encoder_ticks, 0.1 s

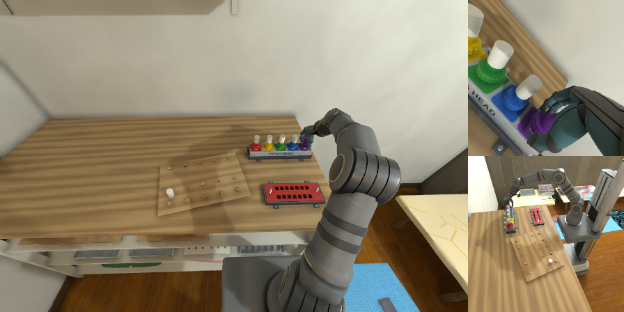R joints 30 33 9 77 15 38 -35, 594 -180 67, -2 -1 -100, 100 3 -2, 38, tips 13 14 104, 21 64 105, 5 65 105. Torso joints 450. Base. Camera 20 156 583, 70 -2 -72, -3 -100 0
2394,2428,2153,2923,2215,2483,1651,38,13,14,104,21,64,105,5,65,105,450,0,0,2048

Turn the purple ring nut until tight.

2509,2595,2306,2677,2253,2758,1259,30,12,19,104,20,60,105,5,60,105,450,0,0,2048
